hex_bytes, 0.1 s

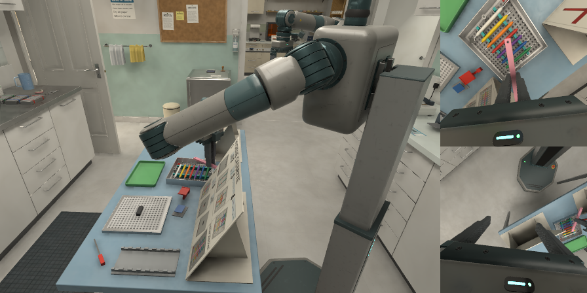R 297 277 1301, 0 100 0, -67 0 -74, 128. L -36 588 974, 1 100 0, 63 0 78, 14. Base. Camera 682, 0 46 89, 100 -1 0

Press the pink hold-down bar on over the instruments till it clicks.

7FD7FB80280080080000088B8248068067FB714FFF800800800
